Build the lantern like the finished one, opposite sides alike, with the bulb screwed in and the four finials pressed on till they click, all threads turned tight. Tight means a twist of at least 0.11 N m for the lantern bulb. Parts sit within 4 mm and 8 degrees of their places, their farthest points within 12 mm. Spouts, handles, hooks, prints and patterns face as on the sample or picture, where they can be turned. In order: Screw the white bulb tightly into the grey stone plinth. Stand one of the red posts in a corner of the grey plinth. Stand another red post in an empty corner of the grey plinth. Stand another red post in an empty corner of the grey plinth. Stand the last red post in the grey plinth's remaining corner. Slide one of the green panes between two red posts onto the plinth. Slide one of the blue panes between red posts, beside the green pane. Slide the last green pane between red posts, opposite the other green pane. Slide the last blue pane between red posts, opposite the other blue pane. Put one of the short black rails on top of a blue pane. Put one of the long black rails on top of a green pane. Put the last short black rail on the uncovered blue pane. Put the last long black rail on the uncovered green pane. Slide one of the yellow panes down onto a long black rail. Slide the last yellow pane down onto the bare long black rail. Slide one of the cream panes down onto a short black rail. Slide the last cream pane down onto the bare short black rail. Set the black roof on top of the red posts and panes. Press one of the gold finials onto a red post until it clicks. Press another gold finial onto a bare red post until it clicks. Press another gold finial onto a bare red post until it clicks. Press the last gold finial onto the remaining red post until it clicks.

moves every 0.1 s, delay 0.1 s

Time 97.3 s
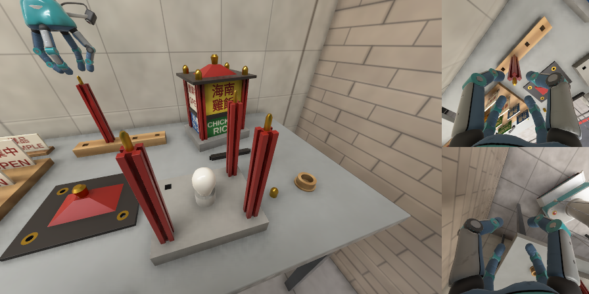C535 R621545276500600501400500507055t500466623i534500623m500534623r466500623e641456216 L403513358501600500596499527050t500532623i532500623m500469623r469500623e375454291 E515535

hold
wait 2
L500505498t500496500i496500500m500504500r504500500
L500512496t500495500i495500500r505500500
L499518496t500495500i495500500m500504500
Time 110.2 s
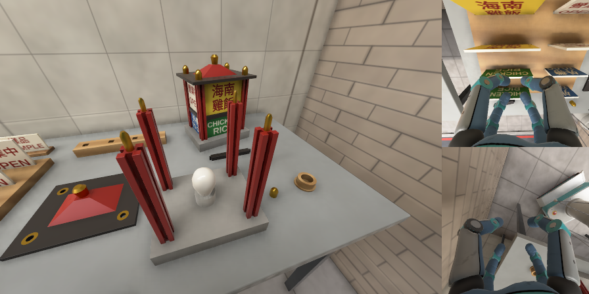C535 R621545276500600501400500507055t500466623i534500623m500534623r466500623e641456216 L326538283501600500548500588028t500521623i520500623m500479623r480500623e357445231 E515535

hold
hold
hold
L496499501
L493500503
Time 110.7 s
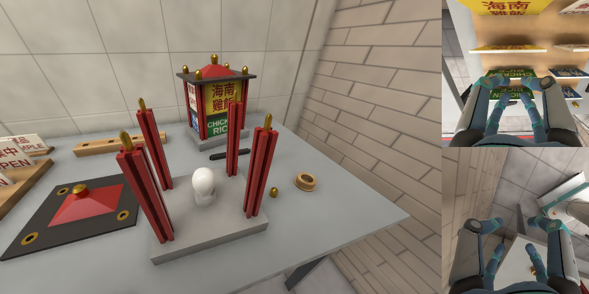C535 R621545276500600501400500507055t500466623i534500623m500534623r466500623e641456216 L324538283500600500549500587028t500521623i520500623m500479623r480500623e357446232 E515535

L492502503
L492502503500499501500
L495501502
hold
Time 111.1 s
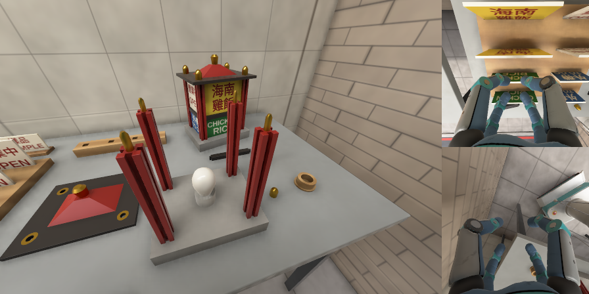C535 R621545276500600501400500507055t500466623i534500623m500534623r466500623e641456216 L321539285500600500548500588028t500521623i520500623m500479623r480500623e356446235 E515535

hold
hold
L503498502502500500500
L505498505505500501500
L507499507509500502500
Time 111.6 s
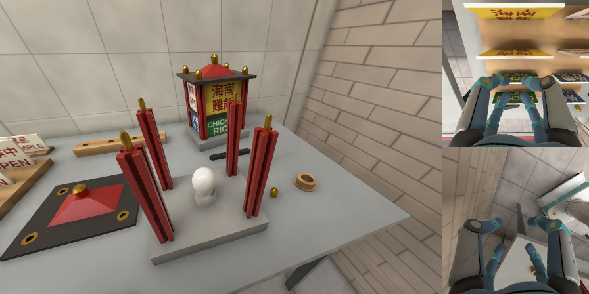C535 R621545276500600501400500507055t500466623i534500623m500534623r466500623e641456216 L322539285499600502548499588028t500521623i520500623m500479623r480500623e356446234 E515535

L508500508511499503500
L508500508510499503500
L507501506506500502500
hold
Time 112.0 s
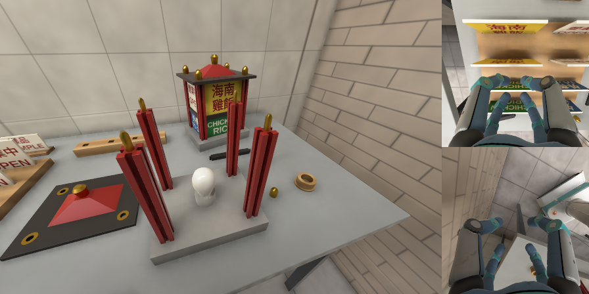C535 R621545276500600501400500507055t500466623i534500623m500534623r466500623e641456216 L325540289495599516548489587028t500521623i520500623m500479623r480500623e357445229 E515535

L501499501501500500500
hold
L500499500
L499500500
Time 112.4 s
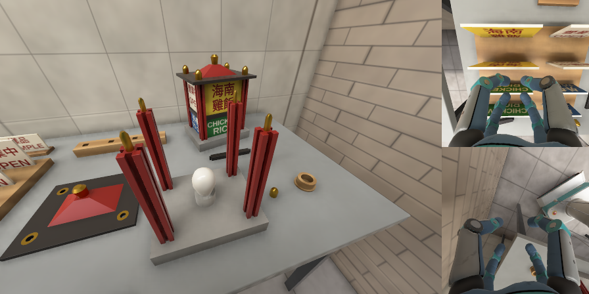C535 R621545276500600501400500507055t500466623i534500623m500534623r466500623e641456216 L326540290495598517548487587028t500521623i520500623m500479623r480500623e357445229 E515535

L498507501
L497515502
L495526504
L494534505e497508535
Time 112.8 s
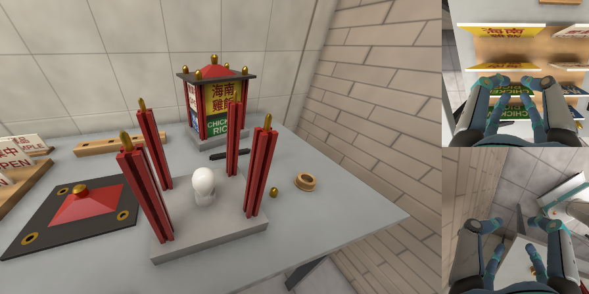C535 R621545276500600501400500507055t500466623i534500623m500534623r466500623e641456216 L325545291495598517548487587028t500521623i520500623m500479623r480500623e356447235 E515535

L494533504500499500500e499506540
L495537497i501500501m500501500r501500500e500509541
L495504502500500499500t500499502i498500500m500506498r506500498
L494505503t500496502i495500499m500511496r511500496
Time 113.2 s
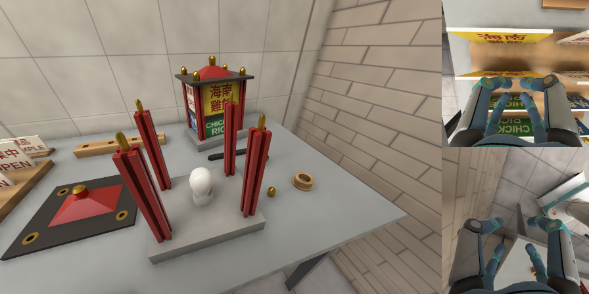C535 R620547276499600501400499507055t500466623i534500623m500534623r466500623e640456217 L322550294495597522548483586026t500519619i515500620m500480623r480500623e354448241 E515535

Lt500495501i493500498m500512495r512500495
L494505502497499500500m500508496r508500496
L493504500
Lt500505504i512500505m500489505r488500505
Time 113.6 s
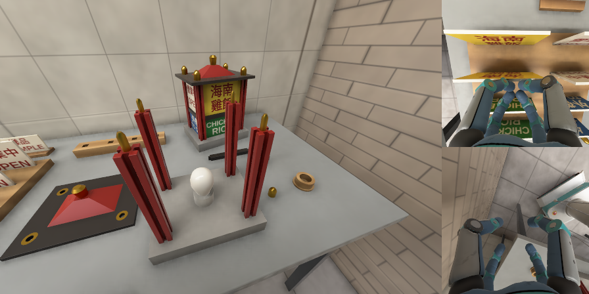C535 R621546276500600500400500507055t500466623i534500623m500534623r466500623e641456216 L323551294496597522547483586007t500511617i509500618m500491618r491500618e356448241 E515535

L501498502t500508506i507500505m500494505r494500505
L501492502500500501500t500499505i504500505m500497504r497500504
L499484502500500500500t500504504i511500503m500495501r494500501
L499478491496500499500t500511503i512500502e503489490
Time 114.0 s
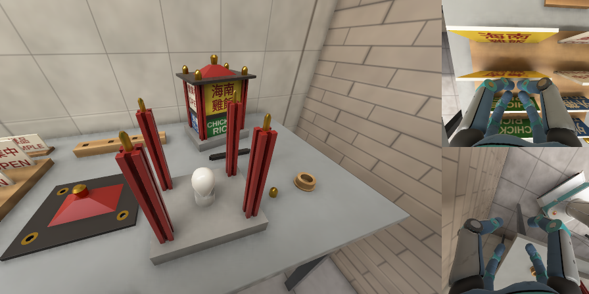C535 R621545276500600501400500507055t500466623i534500623m500534623r466500623e641456216 L323549293495598521547484587013t500512622i511500622m500485623r485500623e356447239 E515535

L500477478491500498500t500512501m500495500
L500480470487500498500t500506500i504500500
L499485470485501497500t500500499i500500501
L499490475489500498500t500498500i499500500
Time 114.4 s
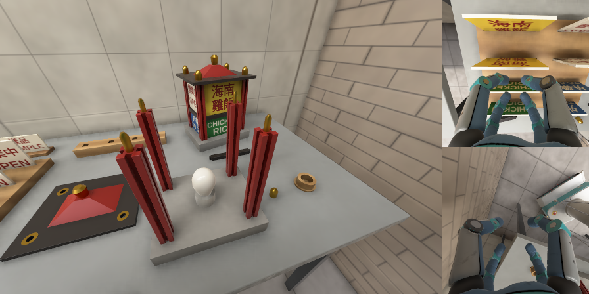C535 R621546276500600501400500507055t500466623i534500623m500534623r466500623e641456216 L322542286497600509547493588029t500523623i522500623m500480623r480500623e357443236 E515535

L500493482495500499500i499500500
L500496489
hold
hold
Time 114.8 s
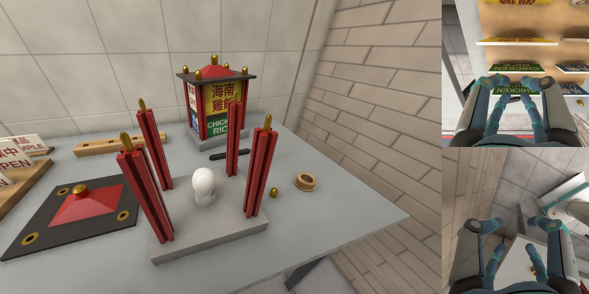C535 R621546276500600501400500507055t500466623i534500623m500534623r466500623e641456216 L322539277499600499547501588028t500521623i521500623m500480623r479500623e358441233 E515535

hold
L501506500
L501514499
L501524499
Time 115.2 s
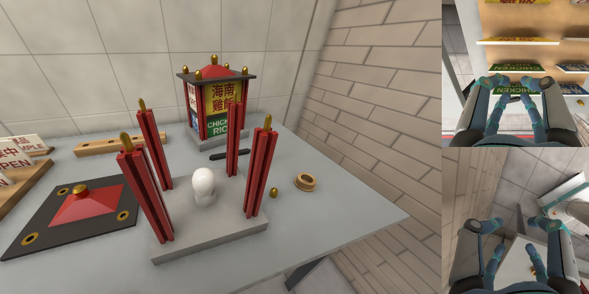C535 R621546276500600501400500507055t500466623i534500623m500534623r466500623e641456216 L322540277500600499547501588028t500521623i521500623m500480623r479500623e358441234 E515535

L502531499
L502531499501499500500
L501527499
L500521499
